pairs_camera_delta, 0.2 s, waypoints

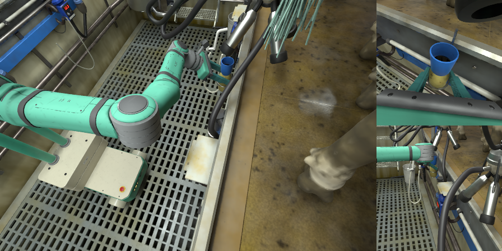R 180 -234 819, 82 18 55, 13 87 -48, 61. Camera 1571, -7 -47 -88

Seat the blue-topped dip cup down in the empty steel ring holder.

position x=-1 y=+2 z=+3 rotation rx=+0.0 ry=+0.0 rz=+0.0 grip=-6
